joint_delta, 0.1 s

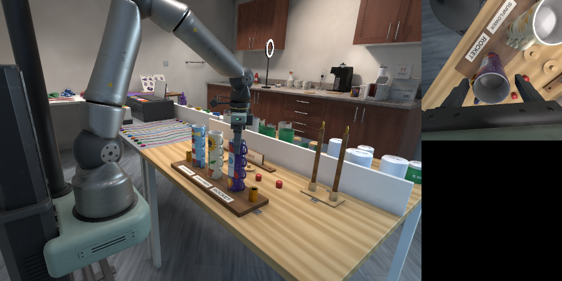R joints -17 15 -28 116 9 52 29, 463 -58 188, -1 0 -100, 71 71 0, 84. Torso joints 496. Base. Camera -58 -618 455, 56 77 -31, 81 -58 1

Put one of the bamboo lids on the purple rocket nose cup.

R492468496469478559520500
